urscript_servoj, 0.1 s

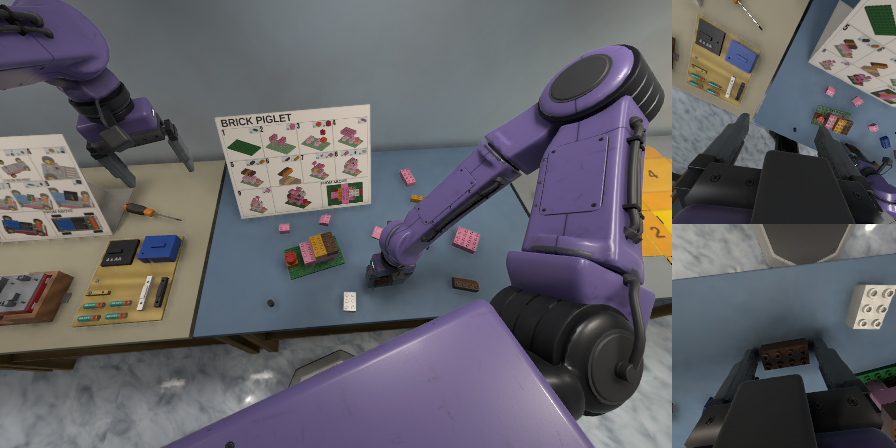R joints 124 42 12 136 -104 -41 -66, 298 -248 21, 0 0 -100, 23 97 0, 82. L joints 148 -3 14 79 18 -82 38, 561 145 339, 0 0 -100, 0 -100 0, 94. Torso joints 773. Base. Camera 115 -27 695, 50 -21 -84, -38 -92 0
servoj([2.1661, 0.7253, 0.2021, 2.3820, -1.8210, -0.7213, -1.1588]) # right
rq_move(32) # right
servoj([2.5863, -0.0479, 0.2368, 1.3830, 0.3195, -1.4307, 0.6689]) # left
rq_move(0) # left
set_torso([0.773])
set_base([0.000, 0.000, 0.0000])

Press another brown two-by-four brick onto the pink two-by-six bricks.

servoj([2.1559, 0.7265, 0.2046, 2.3778, -1.8323, -0.7207, -1.1522]) # right
servoj([2.5846, -0.0482, 0.2368, 1.3810, 0.3199, -1.4318, 0.6693]) # left
set_base([0.000, 0.000, -0.0004])
